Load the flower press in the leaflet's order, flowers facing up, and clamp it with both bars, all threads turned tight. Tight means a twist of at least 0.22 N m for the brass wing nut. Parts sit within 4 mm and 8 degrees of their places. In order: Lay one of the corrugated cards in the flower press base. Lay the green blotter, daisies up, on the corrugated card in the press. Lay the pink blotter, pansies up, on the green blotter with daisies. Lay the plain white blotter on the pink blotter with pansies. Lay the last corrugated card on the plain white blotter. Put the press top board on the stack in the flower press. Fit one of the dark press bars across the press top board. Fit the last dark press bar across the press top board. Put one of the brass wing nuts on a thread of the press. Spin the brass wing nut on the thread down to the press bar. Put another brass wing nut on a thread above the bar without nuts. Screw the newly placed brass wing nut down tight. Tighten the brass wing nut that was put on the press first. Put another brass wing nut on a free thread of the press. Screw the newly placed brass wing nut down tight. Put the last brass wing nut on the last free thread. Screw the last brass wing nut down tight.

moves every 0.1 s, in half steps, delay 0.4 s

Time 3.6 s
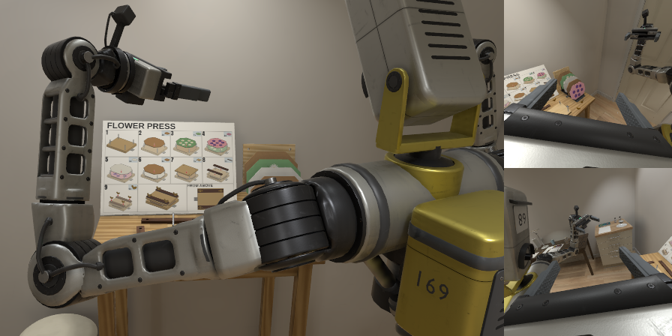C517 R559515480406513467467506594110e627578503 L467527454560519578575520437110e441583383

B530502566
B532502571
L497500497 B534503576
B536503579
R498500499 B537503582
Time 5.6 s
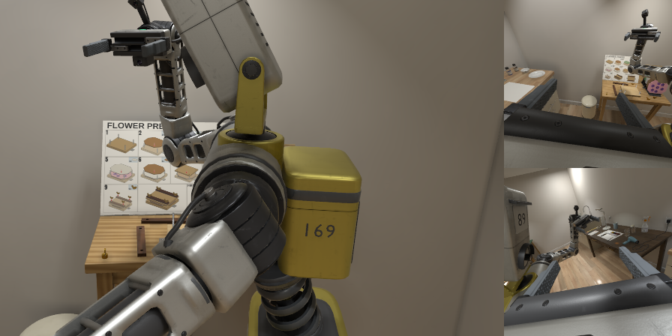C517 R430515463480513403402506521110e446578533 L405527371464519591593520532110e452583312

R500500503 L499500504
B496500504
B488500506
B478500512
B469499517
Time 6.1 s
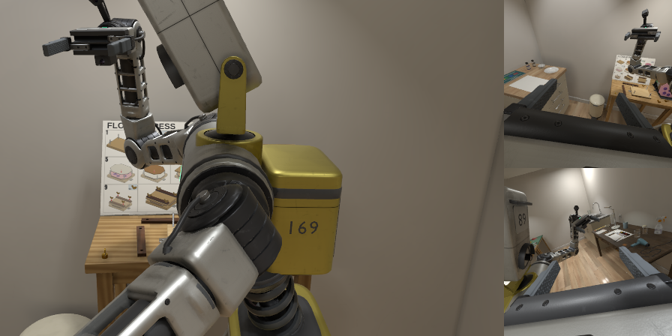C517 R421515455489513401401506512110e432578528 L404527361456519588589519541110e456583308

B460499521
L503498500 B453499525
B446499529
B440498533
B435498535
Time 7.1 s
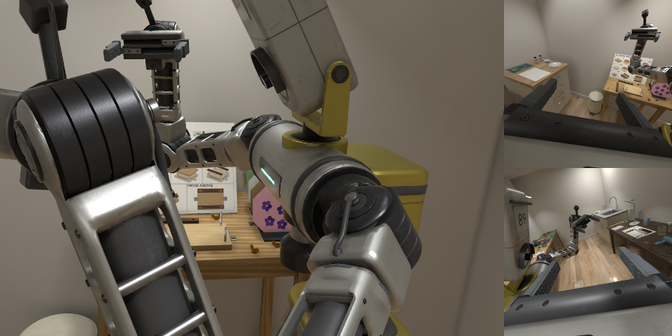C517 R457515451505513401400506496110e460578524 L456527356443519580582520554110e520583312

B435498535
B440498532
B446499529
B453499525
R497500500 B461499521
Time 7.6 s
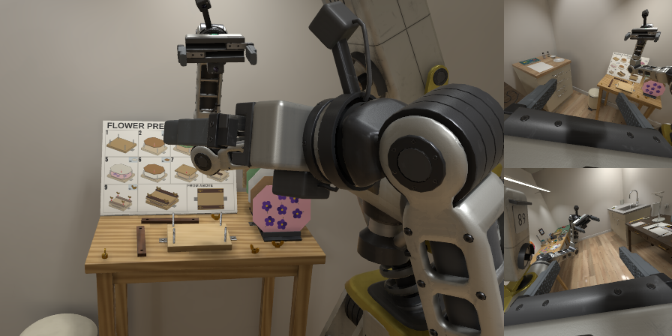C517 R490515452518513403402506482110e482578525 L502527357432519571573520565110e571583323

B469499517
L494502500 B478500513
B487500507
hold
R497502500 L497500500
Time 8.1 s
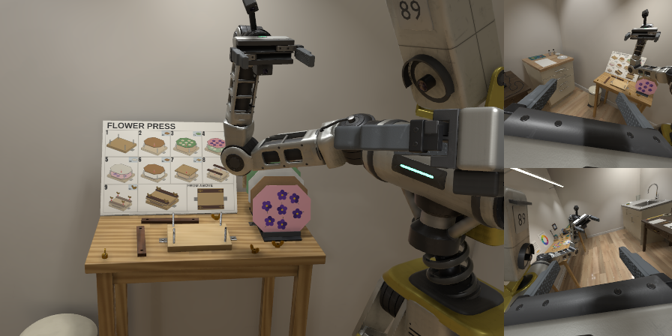C517 R513515455528513405404506473110e497578527 L534527362426519564567520572110e604583333

hold
hold
hold
hold
hold
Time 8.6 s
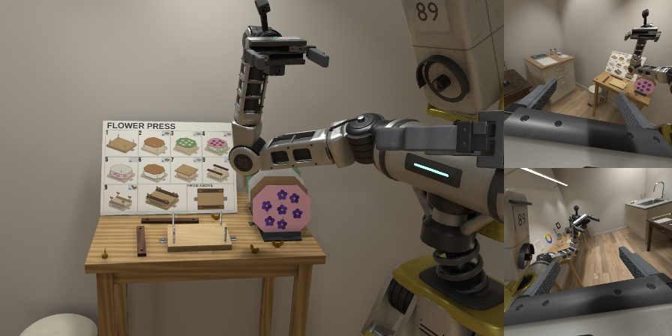C517 R516515456529513405404506471110e499578527 L539527364425519563566520573110e608583335

R502498501
R509494508499496502500
R518488516497490503500
R530484526496484505500
R542478536495480506500
R553474548492474506500
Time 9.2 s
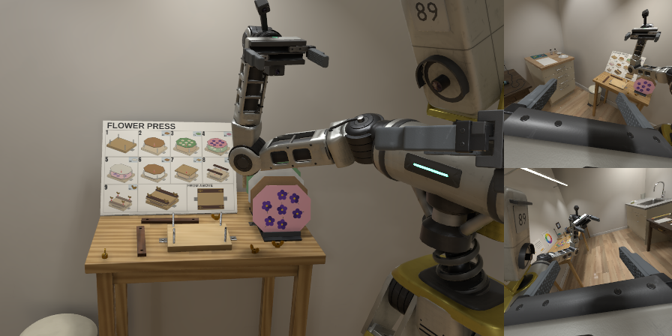C517 R517515457530513405405506470110e498578527 L539527364425519563566520573110e608583335

R563472562491468511500
R571474577490462515500
R578478593487458521500
R582486610486452525500
R583498624485448529500e489472482
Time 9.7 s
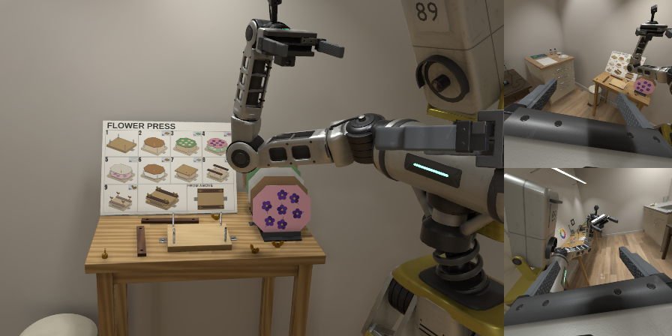C517 R530509468548510413413498451110e497575525 L539527364425519563566520573110e608583335

R579512639484444534500e490470487
R571530651485442539500e490466484
R559548661485440545500
R547566667487442549500
R533584671493448554500e495442488
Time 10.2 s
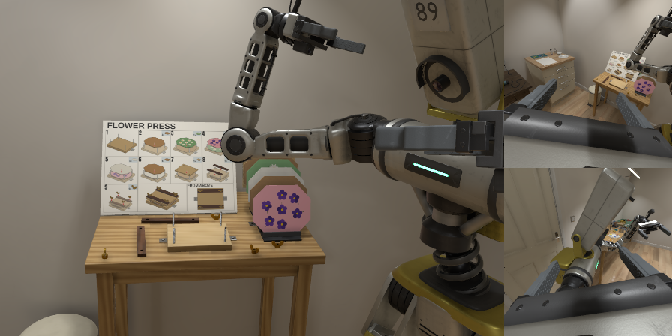C517 R551507498578516440445472421110e494568520 L539527364425519563566520573110e608583335

R517602667504460559500e498430493
R500616653510474562500e504424501
R482622632512488563500e511424509
R462624612512498566500e515426513
R440620594508504567500e518432516
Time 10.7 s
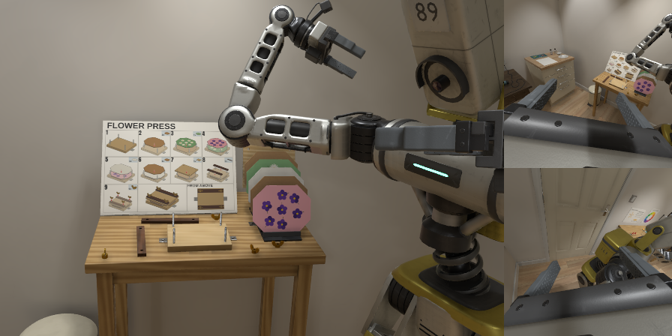C517 R562526542582552477504454411110e492554517 L539527364425519563566520573110e608583335

R422612573504510566500e523436517
R408600555499514565500e524442518
R402584540493516563500e526446519
R400566527490518557500e526452519
R403548517488518553500e525460517
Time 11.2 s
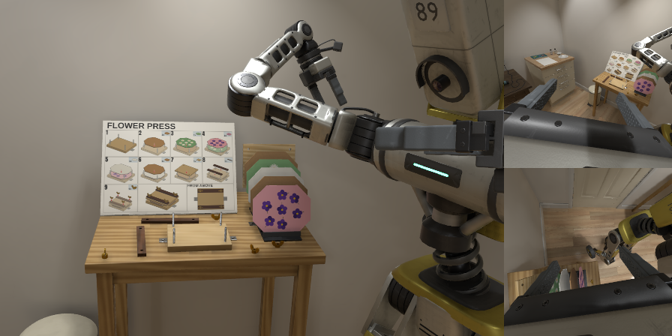C517 R551557570539591484528472408110e496536521 L539527364425519563566520573110e608583335

R410532510488518548500e524466515
R421520503486516541500e521472515
R433512501487512534500e518476513
R448506500489510525500e515482510
R463502500492506519500
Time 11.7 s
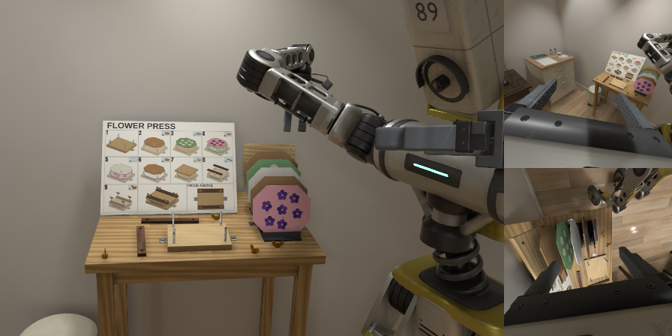C517 R525573577487596474526478406110e503524525 L539527364425519563566520573110e608583335

R480500499495504512500
R493500499
hold
hold
R500500500
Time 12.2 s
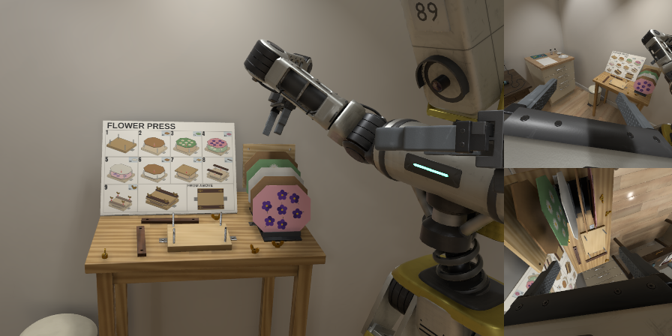C517 R513575577465588467524474406110e506520528 L539527364425519563566520573110e608583335

R500502500500500500480
R507518495e506492500
R515534492500502500460e510484501
R519546490500504500474e519474503
R520554489498504499472e516480506
R523556485498504499500
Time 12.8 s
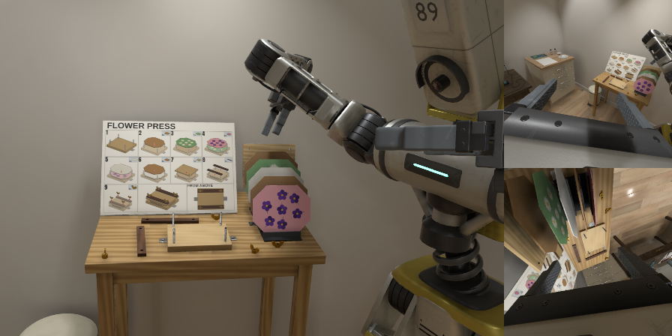C517 R513577576465587467524474406090e506520528 L539527364425519563566520573110e608583335

R525556487501504498480
R522552490501504498500
R519544490500504500500
R511528494
hold
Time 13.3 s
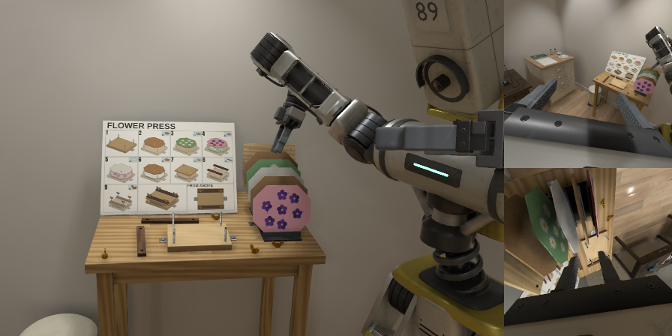C517 R519590573464587468520474406017e509517530 L539527364425519563566520573110e608583335

hold
hold
hold
R503514497
R502530494
R502538491
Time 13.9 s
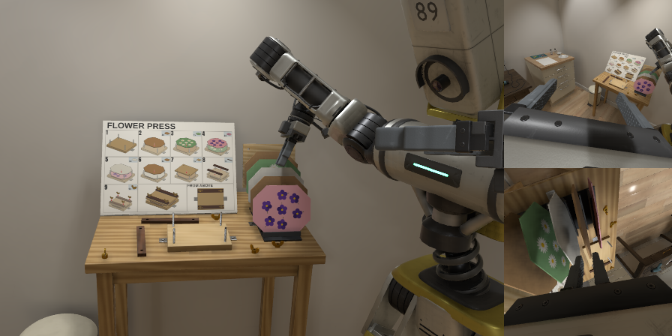C517 R521597572463587469518474405018e509519532 L539527364425519563566520573110e608583335

R502536491
R502534491
R502528491
R501518496
hold
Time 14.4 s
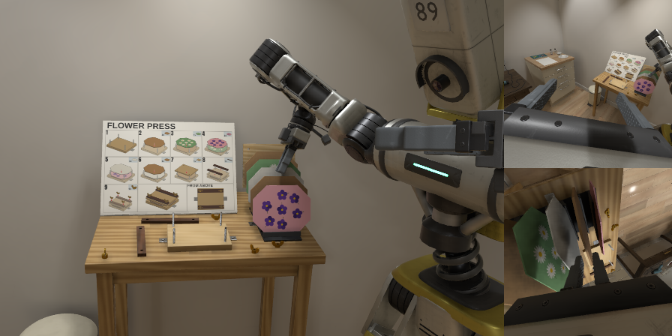C517 R521604570463587469518474405018e509521534 L539527364425519563566520573110e608583335

R500500500
hold
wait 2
R500500500501500498492
hold
R500500500500500500494
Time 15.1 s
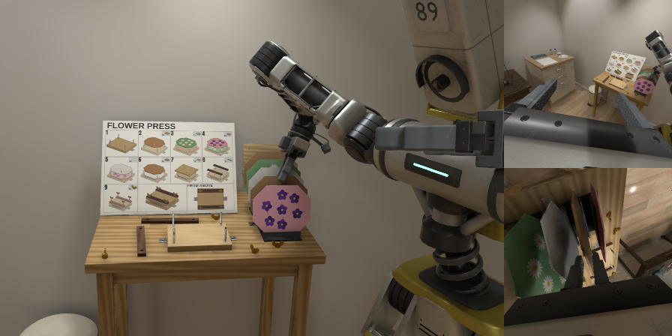C517 R522608569463587469518474405018e509522535 L539527364425519563566520573110e608583335

R500500500499500502496
hold
R500500500500500500497
hold
hold
hold
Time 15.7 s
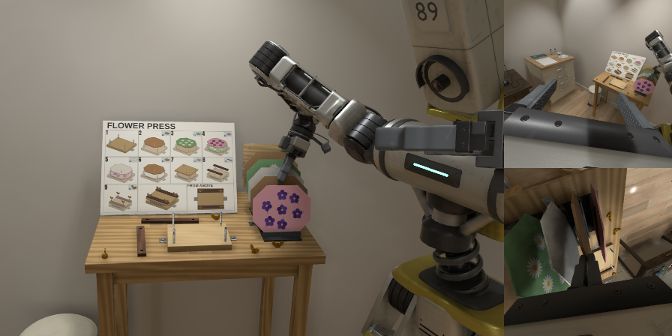C517 R522607569463587469518474405003e509522535 L539527364425519563566520573110e608583335

hold
R498480506
R497458510
R497436510
R496422507501498498500
R483416501510488495500
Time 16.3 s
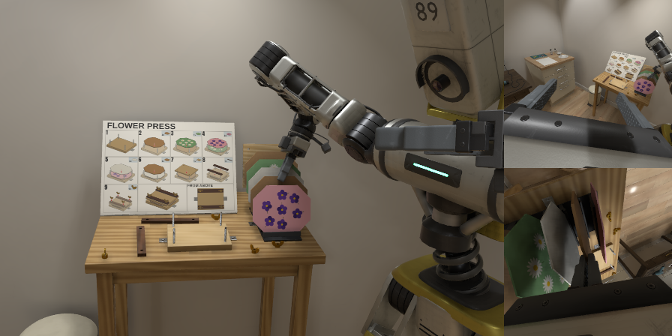C517 R522606569463588469518474405003e509521534 L539527364425519563566520573110e608583335

R468418494518476489500
R458430485526466482500
R453444481528462479500
R450458475526460475500
R451470471525460474500
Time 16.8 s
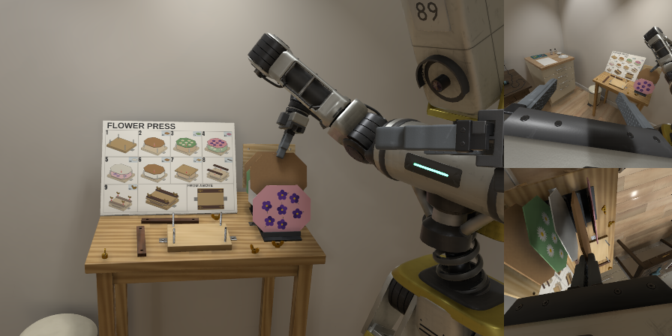C517 R518586571470591472526480406003e507516523 L539527364425519563566520573110e608583335

R452482467523458470500
R450490463523454467500
R447500460525448461500
R446512459525444456500
R444524457523442451500
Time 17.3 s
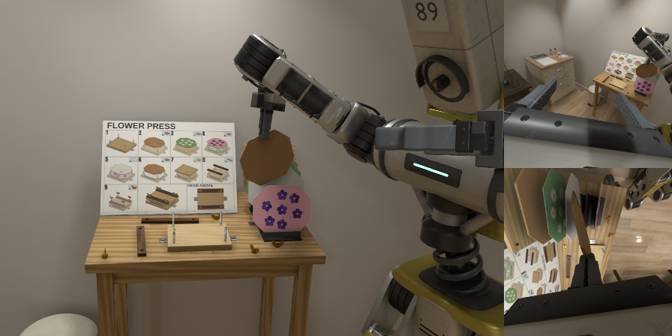C517 R505576564500599490556492417003e500519497 L539527364425519563566520573110e608583335

R445534460522440450500
R446546462520438449500e505580430
R449554464519440448500
R452558464517442446500
R455562467514442444500
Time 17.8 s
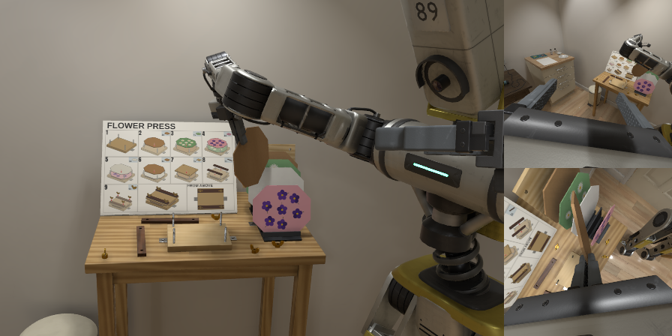C517 R491580553538590522584476452003e496538474 L539527364425519563566520573110e608583335

R461566466513444442500
R465568467513446442500
R471568467511446441500
R473568467512448439500
R477568465514450438500
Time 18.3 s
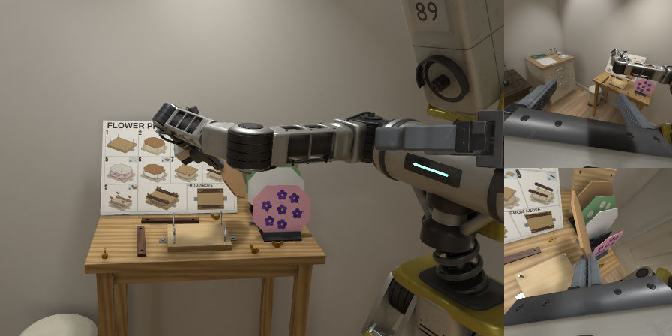C517 R478595544555559559576436492003e500561461 L539527364425519563566520573110e608583335

R479566463514452441500
R486560464513458448500
R489550467511464457500e537544484
R492538472509472465500
R494528479505480475500
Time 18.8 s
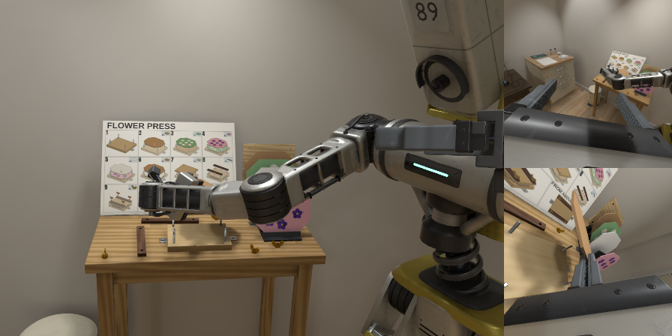C517 R471614534542521588529405509003e510583455 L539527364425519563566520573110e608583335

R496516489503490487500
hold
hold
hold
hold
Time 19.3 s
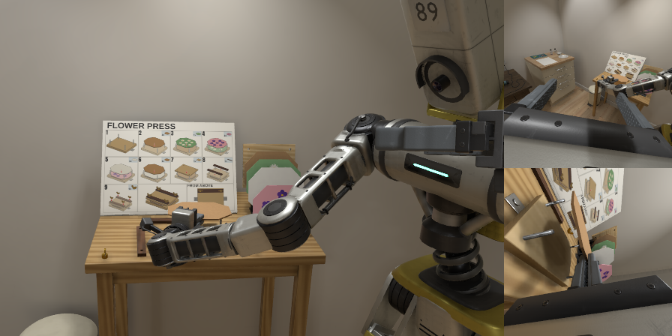C517 R469623528524505597499400505003e518591452 L539527364425519563566520573110e608583335

hold
R500508500
R501518498499500502500
R503526500
R502526501
R500526500498500499500
R500524500496500499500
